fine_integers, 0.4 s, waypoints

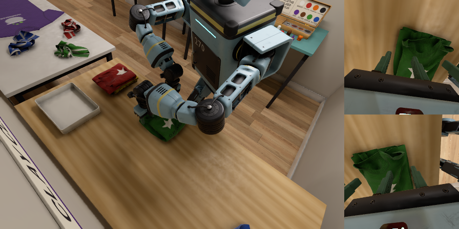R 307 54 80, 6 3 -100, -93 -36 -6, 47. L 453 114 83, -8 -3 -100, -93 -35 8, 53. Base. Camera 655 654 844, -34 -53 -78, -90 43 10
30749,5426,8034,-25489,17396,-519,4668,45297,11352,8338,25286,-17440,-689,5263,0,0,0

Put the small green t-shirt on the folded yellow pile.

30541,5615,4514,-25487,17401,-523,4368,44647,11269,4510,25285,-17440,-690,4963,0,-13,-5
